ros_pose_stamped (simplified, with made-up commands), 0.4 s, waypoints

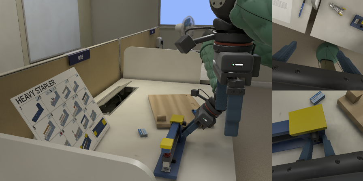R 640 -86 48, 64 -8 -77, -13 -99 0, 26. L 588 372 310, 0 0 -100, 0 -100 0, 110. Camera 678 847 500, 16 -94 -30, -99 -16 0
right_pose: {position: {x: 0.6397, y: -0.0864, z: 0.0477}, orientation: {x: 0.938, y: -0.059, z: 0.340, w: 0.023}}
right_gripper: {position: 0.0264}
left_pose: {position: {x: 0.5885, y: 0.3720, z: 0.3096}, orientation: {x: -1.000, y: 0.000, z: 0.001, w: 0.000}}
left_gripper: {position: 0.1100}

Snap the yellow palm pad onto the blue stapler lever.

right_pose: {position: {x: 0.6204, y: -0.0847, z: 0.0794}, orientation: {x: 0.938, y: -0.059, z: 0.341, w: 0.023}}
right_gripper: {position: 0.0664}
left_pose: {position: {x: 0.5885, y: 0.3720, z: 0.3097}, orientation: {x: -1.000, y: 0.000, z: 0.001, w: 0.001}}
